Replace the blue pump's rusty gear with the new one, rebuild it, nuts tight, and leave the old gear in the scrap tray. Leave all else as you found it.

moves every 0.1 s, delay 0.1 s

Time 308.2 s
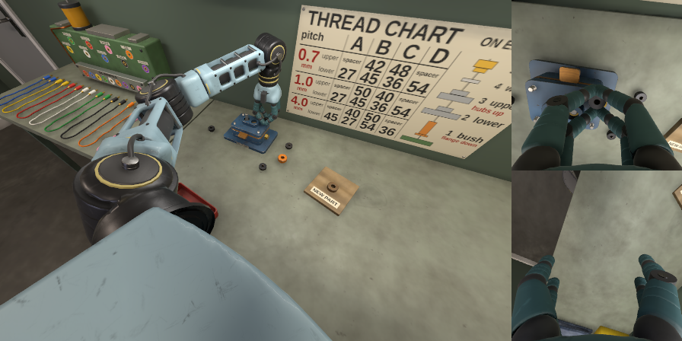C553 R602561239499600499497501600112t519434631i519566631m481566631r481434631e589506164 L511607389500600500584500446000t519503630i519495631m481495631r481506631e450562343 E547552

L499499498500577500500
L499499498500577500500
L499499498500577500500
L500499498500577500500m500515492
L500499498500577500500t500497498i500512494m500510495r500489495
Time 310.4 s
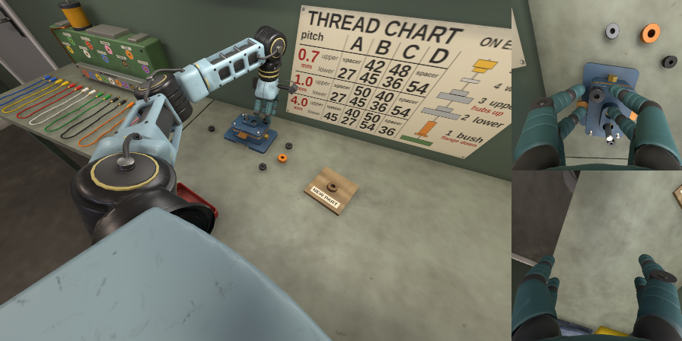C553 R602561239499600499497501600112t519434631i519566631m481566631r481434631e589506164 L511603390500600500480500402032t519524631i519476631m481476631r481524631e451560343 E547552

L501496500500427500500
L502497500501428500500
L502497501501428500500
L502497501500427500500
L502497501500427500500
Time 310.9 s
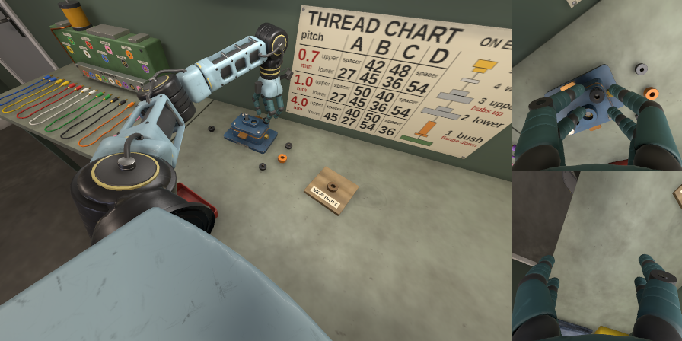C553 R602561239499600499497501600112t519434631i519566631m481566631r481434631e589506164 L512602390500600500571500430033t519524631i519475631m481476631r481525631e452561344 E547552

L502498501500427500500
L502498501500427500500
L502499501500427500500
L502499501500427500500
L502499501500427500500
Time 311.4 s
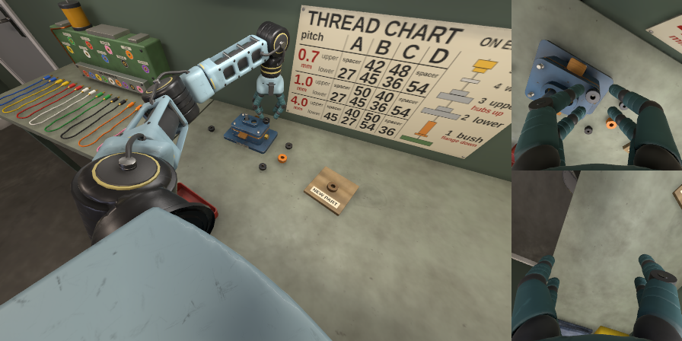C553 R602561239499600499497501600112t519434631i519566631m481566631r481434631e589506164 L512602391500600500599500511033t519524631i519475631m481476631r481525631e454562344 E547552

L501499501500427500500
L501500501500427500500
L502500501500428500500
L502501501500428500500
L502501501500427500500
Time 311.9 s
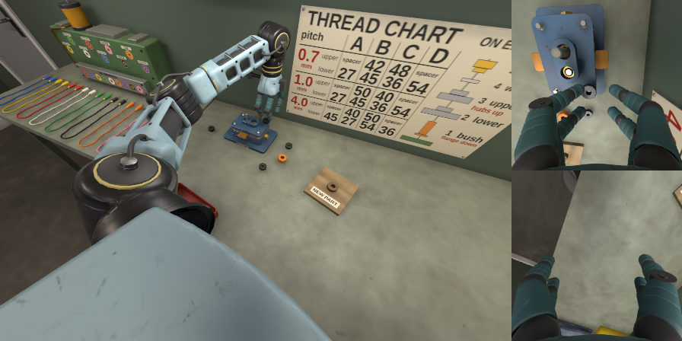C553 R602561239499600499497501600112t519434631i519566631m481566631r481434631e589506164 L513602392501600500536500593033t519524631i519475631m481476631r481525631e456563344 E547552

L501502501500427500500
L501502500500428500500
L500505500500432500500
L500508500500438500500
L500512499500456500500
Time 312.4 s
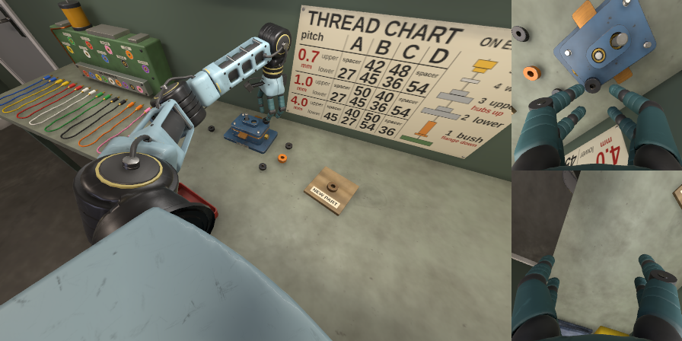C553 R602561239499600499497501600112t519434631i519566631m481566631r481434631e589506164 L514603393500600500452500588033t519524631i519475631m481476631r481525631e457565343 E547552

L500514499t500495500i500505500m500505500r500494500
L499512499
Li500505500m500505500r500494500
Lt500495500i500505500m500505500r500494500
Lt500501500i500501500m500505500r500494500
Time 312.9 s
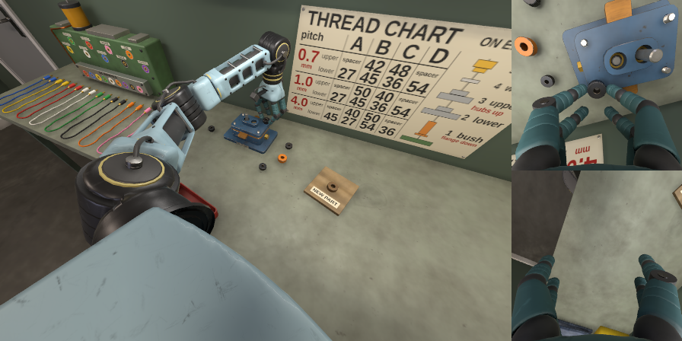C553 R602561239499600499497501600112t519434631i519566631m481566631r481434631e589506164 L514608393500600500429500570024t519520631i519480631m481481631r481519631e457567343 E547552

Lt500501500m500505500r500494500
Lm500505500r500494500
Lm500505500r500494500
Lm500505500r500494500
Lm500505500r500494500
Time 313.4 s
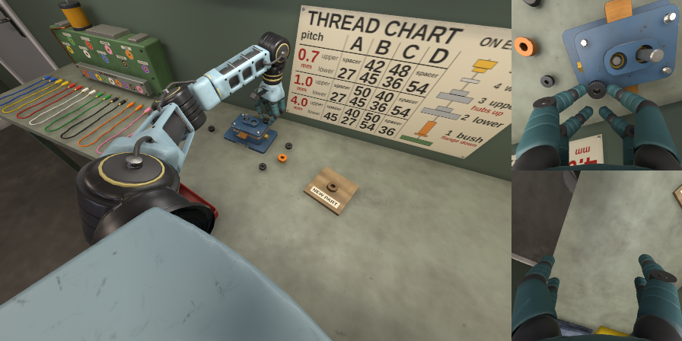C553 R602561239499600499497501600112t519434631i519566631m481566631r481434631e589506164 L514608393500600500429500570025t519521631i519480631m481488631r481509631e457567343 E547552

Lm500505500r500495500
Lm500505500
Lt500495499i500508498m500507497r500493497
Lt500485495i500523491m500520489r500479488
Lt500477489i500535481m500531477r500468476
Lt500475487i500538477m500534474r500465472
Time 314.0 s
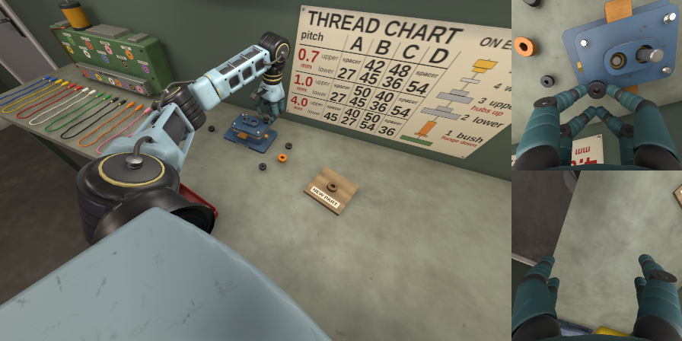C553 R602561239499600499497501600112t519434631i519566631m481566631r481434631e589506164 L514608393500600500429500570019t519517630i519482631m481494630r481504631e457567343 E547552

hold
Lt500476489i500538477
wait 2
L501499498500507500500
L502499497500513500500
L502498497500519500500
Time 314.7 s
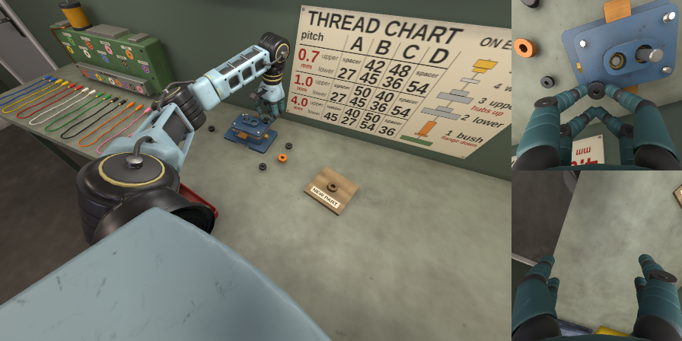C553 R602561239499600499497501600112t519434631i519566631m481566631r481434631e589506164 L514608393500600500433500574019t519517630i519482631m481494630r481504631e457567343 E547552

L503498496500521500500t499479490i500535480m500531478r500468476
L502498496500522500500t499482493i500530485m500526483r500473482
L502498496501522500500t499480491i500534481m500529480r500470478
L502499495501523500500t499478489i500537478m500532476r500467474
L502499495501523500500t500476489i500538477m500534475r500465473
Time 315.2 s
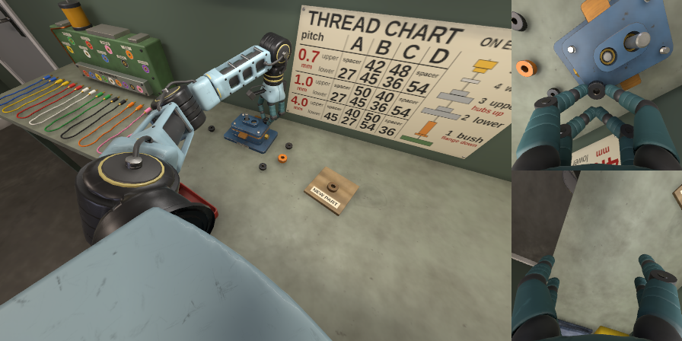C553 R602561239499600499497501600112t519434631i519566631m481566631r481434631e589506164 L515608392501600500457500590019t519517630i519482631m481494630r481504631e457566343 E547552

L502499495500523500500
L502498495500523500500
L502498495500522500500
L501498495500522500500
L501499495500522500500
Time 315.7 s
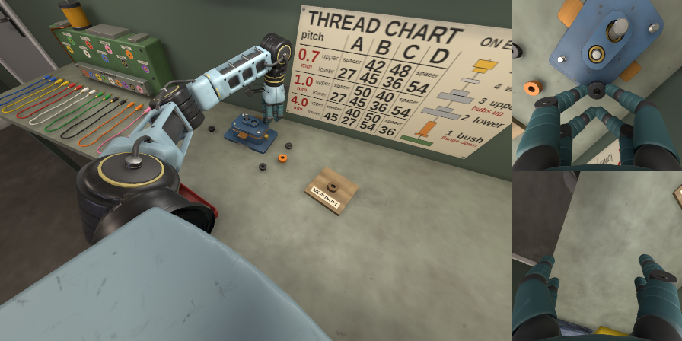C553 R602561239499600499497501600112t519434631i519566631m481566631r481434631e589506164 L515608390501600500483500599019t520517630i519482631m481494630r481504631e456566343 E547552

L500499495500523500500
L500499495501523500500
L499499495501522500500
L499499495500518500500
L499499496500514500500
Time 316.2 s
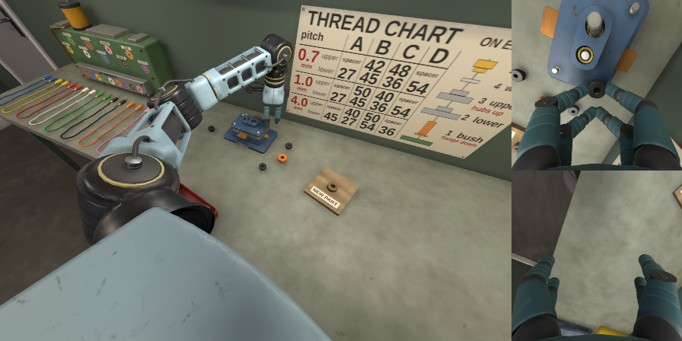C553 R602561239499600499497501600112t519434631i519566631m481566631r481434631e589506164 L515608389501600500515500599019t520517630i519483631m481494630r481504631e455566343 E547552

L499499497500510500500
L499498497500509500500
L499499497500508500500
L499499497500508500500
L499499497500508500500
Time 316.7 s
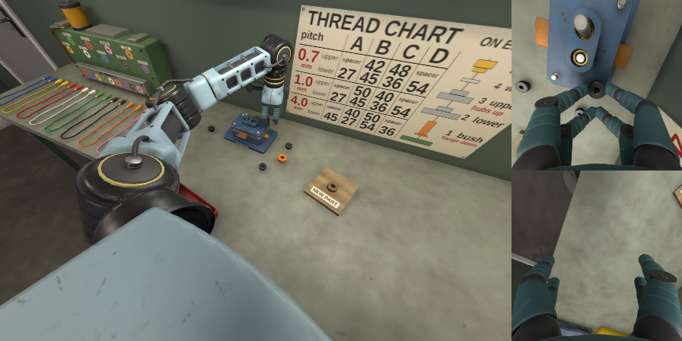C553 R602561239499600499497501600112t519434631i519566631m481566631r481434631e589506164 L515608388501600500526500596019t520517630i519483631m481494630r481504631e454566343 E547552

L499499497500508500500i501537477
L499499497500508500500i501537477
L499499497501508500500i501537477
L500499499500500500500i502537477
L500499499t498476489i502537477
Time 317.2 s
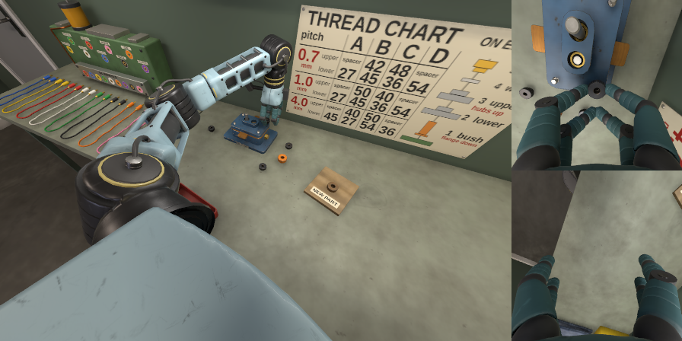C553 R602561239499600499497501600112t519434631i519566631m481566631r481434631e589506164 L515608388501600500535500593019t520517630i519483631m481494630r481504631e454565343 E547552

Li502537477
Li502537477
Li502537477
Lt499477489i502536478m500532476r500467474
Lt500489496i501519492m500517491r500482490
Lt500501500i500499500m500499500r500501500
Lt500502500i500498500m500498500r500502500
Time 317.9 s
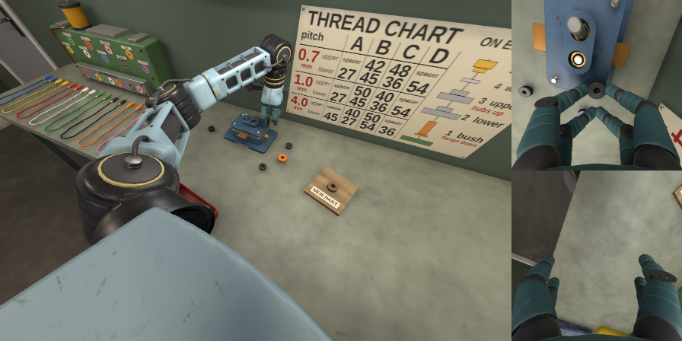C553 R602561239499600499497501600112t519434631i519566631m481566631r481434631e589506164 L515608388501600500532500595021t520519630i519482631m481493631r481505631e454566343 E547552

Lt500504500i500496500m500496500r500504500
Lt499508500i500492500m500485500r500514500
Lt499509500i500492500r500517500
Lt499504500i500497500m500488500
L499499499t500498501i500501500
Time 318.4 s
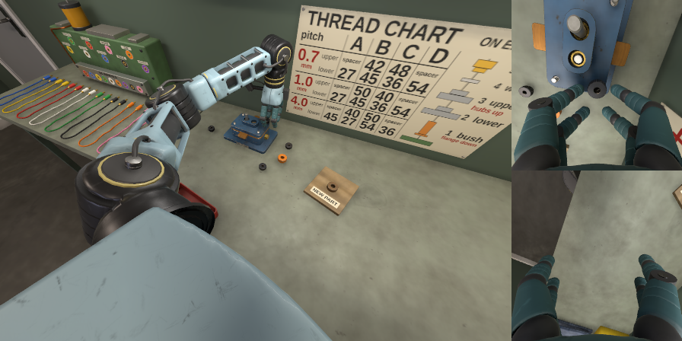C553 R602561239499600499497501600112t519434631i519566631m481566631r481434631e589506164 L515608388501600500533500594038t519528630i519474631m481479631r481520631e454566343 E547552

L499494499
L499487499t500499500m500498500r500502500
L499479496500507500500t500499500
L498474492500518500500
L496479481501534500500
